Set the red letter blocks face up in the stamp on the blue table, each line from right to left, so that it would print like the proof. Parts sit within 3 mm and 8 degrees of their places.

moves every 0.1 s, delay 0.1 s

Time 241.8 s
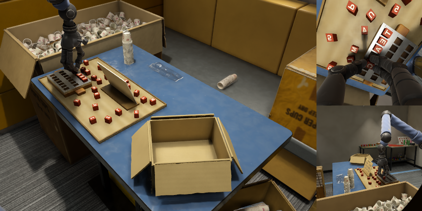C538 R400666535494600494461492408010t500482676i515510676m485520678e415521445

R499503500
R499503499
R499502499
hold
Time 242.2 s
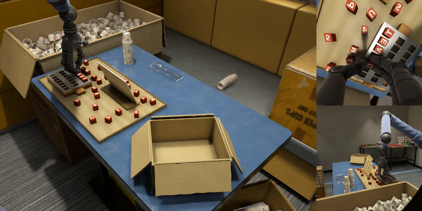C538 R400667535494600494461492408010t500483676i515510676m485520678e416521445

hold
hold
R499499499t500504499m500493498
Rt500500501m500499500
R498499498t500498500i500502500m500501500
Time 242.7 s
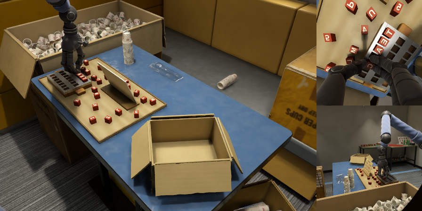C538 R400668535494600494461492408010t500483676i515510676m485520679e416522446

R498497498t500498499i500503500m500502500
R498493499t500499499
R498489499
R497486497m500499500
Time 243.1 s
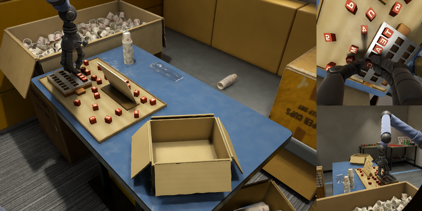C538 R400666535494600494461492408016t500479676i515513676m485522679e416521445

R496486495499500499500t500498500i500504501m500501500
R494490491t500497500i500506501
R492495489499500499500i500507502m500500499
R493499490500500498500
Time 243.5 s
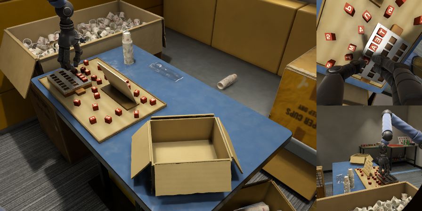C538 R398662532495600493461492408020t500478676i515517676m485523679e414518443

R494501493i500503501
R497504496
R499505499i500502500
R500506501
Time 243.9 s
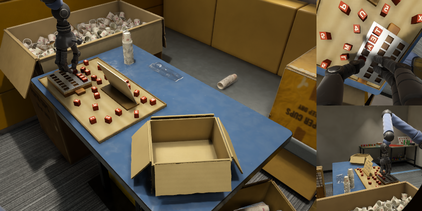C538 R397664530497600493461493408022t500477676i515521678m485522678e415518442

R499505501
R499503501t500498501
Rt500497502
Rt500496502
Rt500494503
hold
R499498499t500493503
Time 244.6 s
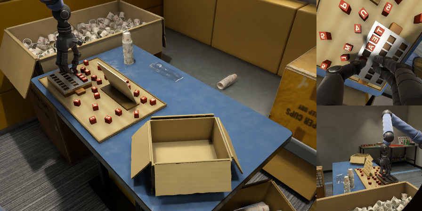C538 R397665530497600494461493408019t500480675i515522678m485522678e415519443

R499493499499499500500t500492503
R501492499498496500500t500493503
R503492499498491500500t500499500
R508493498497483500500t500503499
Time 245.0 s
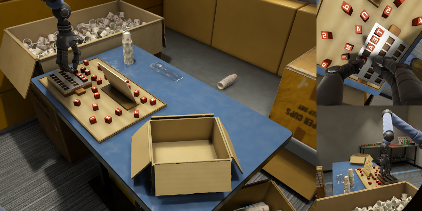C538 R397663530497600492465491407027t500472678i515522678m485522678e414517443

R513493498495476500500e496501513
R517495498493470501500t500503499e501510516
R520499497492466502500e499509520
R521499496491465502500e498509522
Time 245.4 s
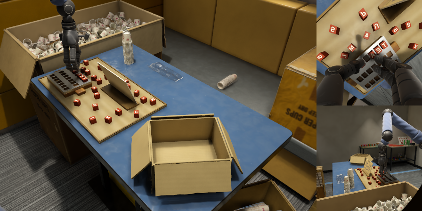C538 R404661529500599484503484401024t500476677i515522678m485522678e412517447

R520498496491465503500e493506524
R520499496490465504500e490503525
R520499495489465505500e491505526
R521500495489465506500e488503528
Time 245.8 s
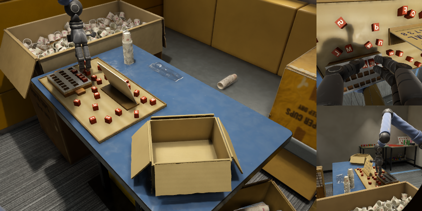C538 R414661527506596471553473420023t500476677i515522678m485522678e409518456

R521503494489465508500e483501529
R520505494488466509500e490509528
R519508494488467509500e492513528
R517510493489471509500e488509529
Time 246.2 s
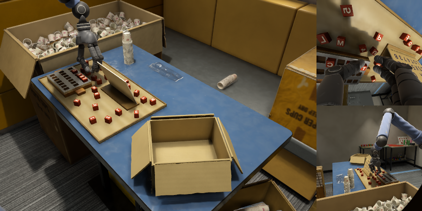C538 R423663525511591460589473462023t500476677i515522678m485522678e404520466

R513509493490475508500e485507528
R508505496493482506500
R505503497496489504500
R502500498498495501500
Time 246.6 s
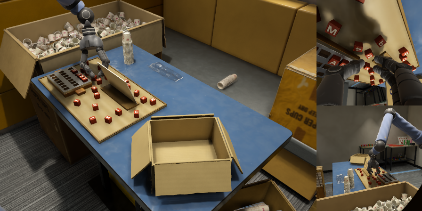C538 R429667522515587453598481495023t500476677i515522678m485522678e399522476

hold
hold
hold
R498503500
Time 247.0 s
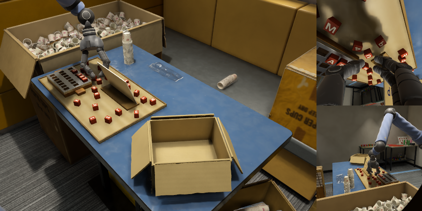C538 R429668522516586452598482499023t500476677i515522678m485522678e398522477

R498509500500501500500
R498511500
R499510500501501500500t500505500i500497501m500497501
R499506499i500496501m500496501
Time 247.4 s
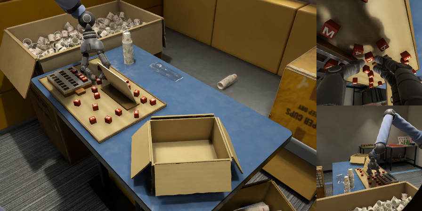C538 R429672522515586452598482498023t500477677i515522678m485522678e399524479

Rt500505500i500496500m500495500
R498499499t500500499i500499500m500494500
Rt500503499i500496499m500497499
Rt500507498i500493498m500496498
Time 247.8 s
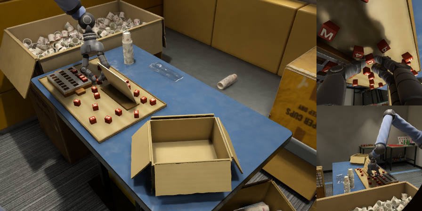C538 R429673522515587453598482498016t500480677i515521679m485516678e400525479

Rt500509497i500492497m500496497
R499495500501502499500i500491497m500496498
R498490500503506498500t500508497i500490497
R495482500506513497500i500489496
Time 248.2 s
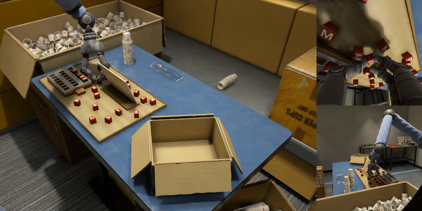C538 R429672523515587453598481495011t500483676i515521679m485512676e400525478

R493476501509519495500
R490473503512525494500m500499500
R487475504513530494500
R486481505513532495500e528509462
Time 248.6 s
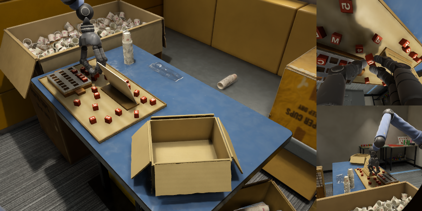C538 R425663524509593463589476462010t500483676i515521679m485510676e406521465

R485489506512533496500e529516465
R485495507511534498500e528520468
R485497506510534499500e527523469
R485498506510534500500
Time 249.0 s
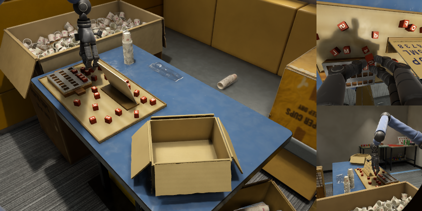C538 R419659528499598478557482420010t500483676i515521679m485510676e417525448

R485498506509534501500
R485498506508535503500
R484498507507535504500
R485499506506534505500
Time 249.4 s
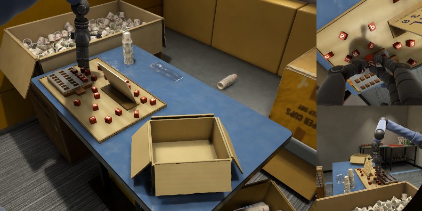C538 R413659531490599493509494401010t500483676i515521679m485510676e427536434

R485498506506534507500e522538470
R485499506505534508500e522541470
R485499506504534510500
R484499506503534511500
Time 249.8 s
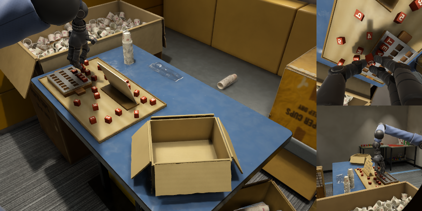C538 R407659534482598507465500406010t500483676i515521679m485510676e436550421

R484499506503534512500
R484499505502532513500
R486500504501531514500
R487501504501528514500
